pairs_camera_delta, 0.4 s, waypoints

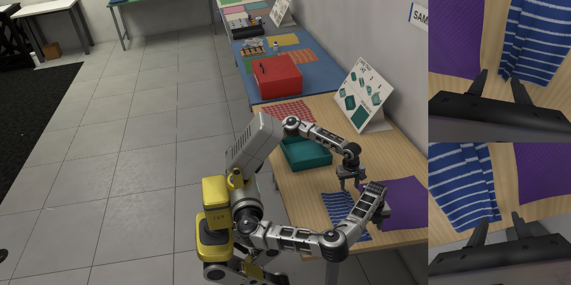R 624 339 1343, 19 78 59, 98 -17 -9, 50. L 614 199 1532, 19 78 59, -98 17 9, 50. Base. Camera 2006, -15 -79 -59

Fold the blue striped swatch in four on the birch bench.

R: position x=-16 y=+18 z=+12 rotation rx=+0.0 ry=-1.5 rz=+2.1 | L: position x=-18 y=+18 z=+11 rotation rx=-0.1 ry=-1.5 rz=+2.0 | base forward=+0 left=+0 turn_left=+0.0
